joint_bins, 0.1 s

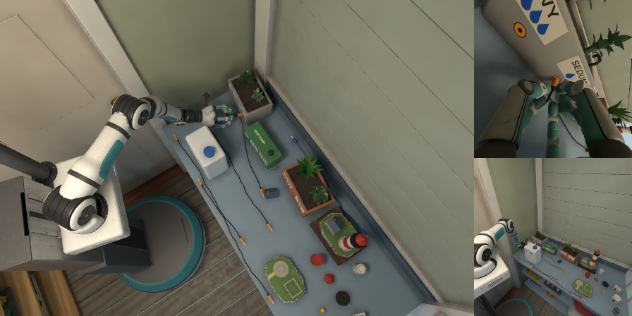R joints -46 83 76 -119 56 -118, 665 360 61, 92 -10 -39, -4 -99 14, 23, tips 0 -20 146, 18 -6 146, 12 15 147, -11 16 146, -19 -6 147. Torso joints 874. Base. Camera 529 -332 1474, 7 32 -95, 95 -32 -4

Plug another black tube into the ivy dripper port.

128 128 128 128 128 128 57 128 128 128 128 128 128 128 128 128 128 128 128 129 129 128 128 128 128 128
